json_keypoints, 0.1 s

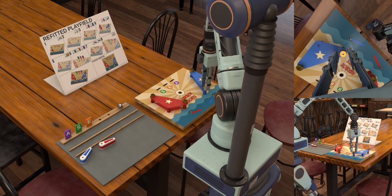R 386 -358 88, 0 0 -100, -85 52 0, 30. Base. Camera -446 907 1154, 55 -57 -61, -72 -69 0
{"arm": {"points": [386.3, -358.4, 207.6, 407.4, -371.2, 87.5, 364.8, -345.0, 87.7]}, "base": [0.0, 0.0, 0.000]}

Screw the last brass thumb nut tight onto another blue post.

{"arm": {"points": [386.5, -357.5, 207.4, 411.1, -358.9, 87.3, 361.2, -356.0, 87.5]}, "base": [-0.1, 0.1, 0.000]}
